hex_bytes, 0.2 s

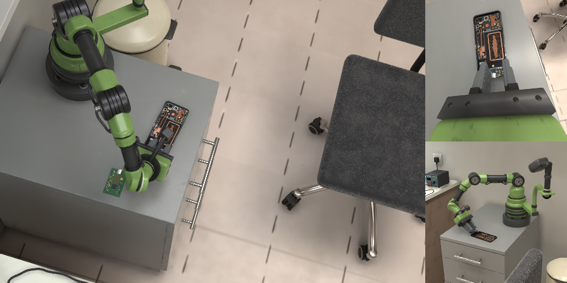R 29 1671 668, 29 65 70, 92 1 -38, 25. Camera 1709, 9 92 38, 100 -10 0

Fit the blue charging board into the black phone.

800800800800800800C34
